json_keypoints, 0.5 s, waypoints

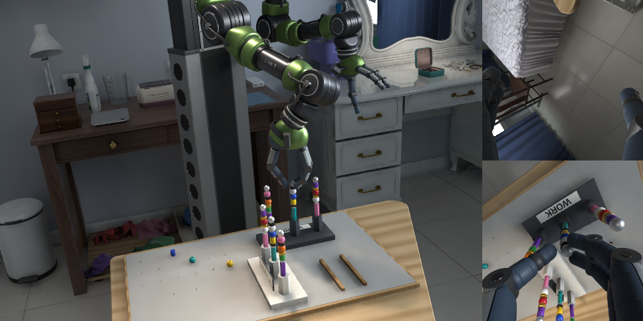R 603 -245 171, 0 0 -100, 73 68 0, 12, tips 0 -15 145, 12 13 146, -12 14 147. L 438 224 246, 66 0 -76, -75 6 -65, 126, tips 0 75 145, 12 -74 147, -12 -74 147. Base. Camera 1452 -957 670, -77 52 -37, 59 81 -9
{"right": {"points": [603.2, -245.2, 291.0, 591.4, -256.3, 171.0, 614.4, -234.6, 170.9], "thumb": [0.0, -15.1, 145.3], "index": [11.5, 13.3, 146.2], "middle": [-11.5, 13.8, 146.6]}, "left": {"points": [359.3, 224.7, 336.7, 382.8, 228.3, 198.3, 493.0, 220.2, 293.9], "thumb": [0.0, 75.2, 145.4], "index": [11.5, -74.1, 146.5], "middle": [-11.5, -74.1, 146.5]}, "base": [0.0, 0.0, 0.000]}

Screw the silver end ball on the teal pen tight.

{"right": {"points": [603.7, -245.3, 291.2, 589.8, -260.1, 171.3, 616.6, -231.2, 171.1], "thumb": [0.0, -19.1, 145.2], "index": [11.5, 17.9, 146.2], "middle": [-11.5, 17.9, 146.5]}, "left": {"points": [359.4, 224.9, 336.7, 382.8, 228.4, 198.3, 493.1, 220.3, 293.7]}}
